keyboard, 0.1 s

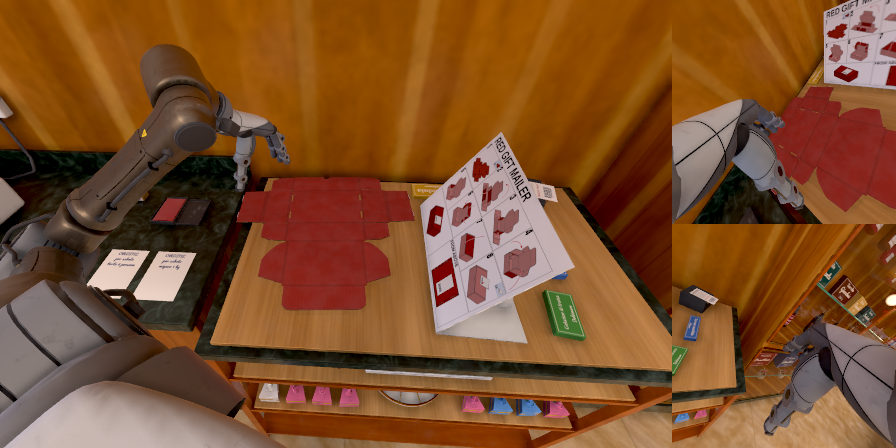R 652 298 97, 13 98 16, 61 -21 77, 104, tips 9 -10 133, 25 112 135, 6 113 135, -11 113 131. L -148 367 518, 0 100 0, -55 0 -83, 104, tips 9 8 133, 25 -113 135, 7 -113 135, -11 -113 131. Base. Head 33 45. Camera 658, 0 71 71, 100 0 0

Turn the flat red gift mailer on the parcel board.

L> x32 thumb 6 -35 -7 index 1 -14 -10 middle 0 -15 -6 ring -2 -11 -5
